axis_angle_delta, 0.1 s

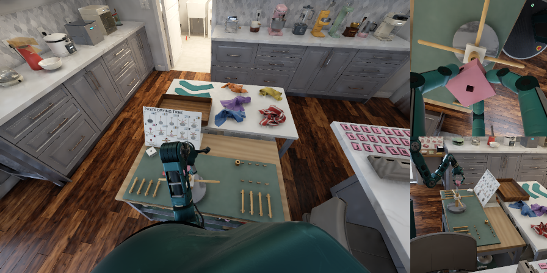R 410 -169 311, 0 0 -100, -59 80 0, 51, tips 0 -41 152, 18 11 152, -34 20 152. Base. Head -35 50. Camera 93 -44 935, 52 -37 -77, -57 -82 0

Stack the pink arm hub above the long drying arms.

position: 0.0 0.0 -0.5; gripper: 3.6; thumb: 0.0 0.9 -0.2; index: -0.4 -0.4 -0.2; middle: 1.0 -1.0 -0.3
base: 0.0 0.0 0.0
